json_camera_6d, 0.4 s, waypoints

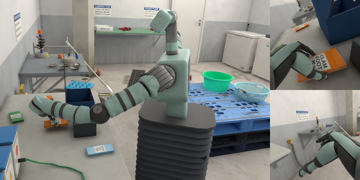R 63 -79 1804, -86 49 -16, -45 -57 69, 61, tips 13 -11 103, 13 89 104, 5 37 63. L -416 168 1269, 30 80 52, 50 33 -80, 37, tips 13 -3 105, 13 -69 105, 5 -36 55. Base. Camera 668, 6 -93 -36
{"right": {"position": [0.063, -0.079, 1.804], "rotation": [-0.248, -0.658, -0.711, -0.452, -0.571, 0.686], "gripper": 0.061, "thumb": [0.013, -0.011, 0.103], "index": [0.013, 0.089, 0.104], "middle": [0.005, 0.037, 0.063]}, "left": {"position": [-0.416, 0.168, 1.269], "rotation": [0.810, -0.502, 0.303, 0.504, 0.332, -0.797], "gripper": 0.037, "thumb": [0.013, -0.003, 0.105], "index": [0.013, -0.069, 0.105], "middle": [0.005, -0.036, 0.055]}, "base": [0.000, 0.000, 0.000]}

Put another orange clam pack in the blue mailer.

{"right": {"position": [0.064, -0.079, 1.804], "rotation": [-0.247, -0.658, -0.711, -0.451, -0.571, 0.686], "gripper": 0.061, "thumb": [0.013, -0.010, 0.103], "index": [0.014, 0.089, 0.104], "middle": [0.005, 0.037, 0.063]}, "left": {"position": [-0.415, 0.140, 1.258], "rotation": [0.810, -0.503, 0.301, 0.503, 0.333, -0.797], "gripper": 0.022, "thumb": [0.013, -0.018, 0.104], "index": [0.014, -0.054, 0.104], "middle": [0.005, -0.037, 0.053]}, "base": [0.000, 0.000, -0.001]}
